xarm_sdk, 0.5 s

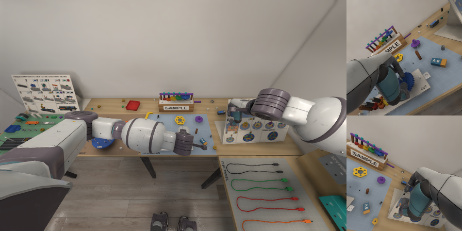R 546 -230 228, 0 0 -100, 100 0 0, 10, tips 24 37 133, 26 80 135, 9 54 93. L 477 2 47, 4 3 -100, -99 -11 -4, 7, tips 24 -36 133, 27 -74 135, 8 -54 84. Base. Head 9 50. Camera 124 12 710, 64 10 -76, 15 -99 0
right.set_servo_cartesian([545.6, -230.2, 228.5, 180.0, 0.0, 90.2])
right.set_gripper_position(69)
right.move_thumb(23.9, 36.7, 133.0)
right.move_index(26.1, 79.5, 134.7)
right.move_middle(8.7, 53.9, 92.8)
left.set_servo_cartesian([476.8, 2.3, 47.4, -177.6, 1.3, -83.5])
left.set_gripper_position(52)
left.move_thumb(23.7, -36.4, 133.3)
left.move_index(26.7, -74.0, 135.0)
left.move_middle(8.4, -54.3, 83.5)
base.move(0.0, 0.0, 0.0)
head.move(8.6, 49.9)

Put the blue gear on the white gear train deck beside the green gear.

right.set_servo_cartesian([548.9, -222.0, 203.0, 180.0, 0.0, 92.0])
right.set_gripper_position(72)
right.move_thumb(23.9, 36.8, 133.0)
right.move_index(25.5, 79.3, 134.6)
right.move_middle(8.7, 54.0, 92.9)
left.set_servo_cartesian([476.7, 2.4, 47.0, -177.6, 1.3, -83.5])
left.set_gripper_position(63)
left.move_thumb(23.7, -35.4, 133.3)
left.move_index(26.7, -75.0, 135.0)
left.move_middle(8.4, -54.3, 83.7)
base.move(0.2, -0.1, 0.0)
